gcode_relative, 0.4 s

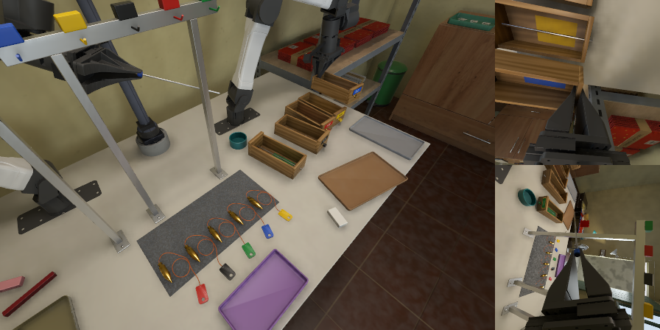R 108 9 1075, 63 70 -34, 15 32 94, 10. L 154 634 881, 4 13 -99, -100 1 -4, 7. Camera 650 -97 1301, -54 41 -74, 62 78 -2

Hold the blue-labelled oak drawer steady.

T1 G91 G1 X0.0 Y0.0 Z0.0 A0.0 B0.0 C0.0 S5.8
T2 G91 G1 X25.2 Y-53.8 Z22.9 A1.9 B-10.1 C-19.9 S0.0
